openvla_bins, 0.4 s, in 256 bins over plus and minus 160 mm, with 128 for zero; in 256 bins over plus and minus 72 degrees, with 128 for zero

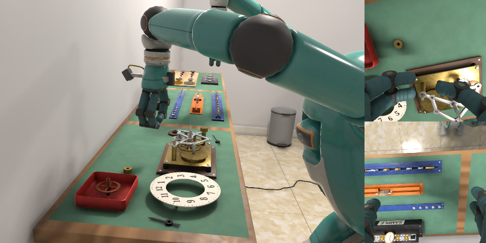R 116 -223 1224, -5 95 29, -8 29 -95, 126, tips 0 -75 146, 12 74 147, -12 74 147. L -64 9 812, -5 95 30, 33 -27 90, 24, tips 0 22 130, 12 -20 131, -12 -20 131. Base. Camera 355, 5 -95 -30

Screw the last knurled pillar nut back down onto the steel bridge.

128 128 128 128 128 128 255 128 128 128 128 128 128 128 128 128 101 148 113 132 60 106 50 128 128 128 128 128 128 128 128 128 128 128 128
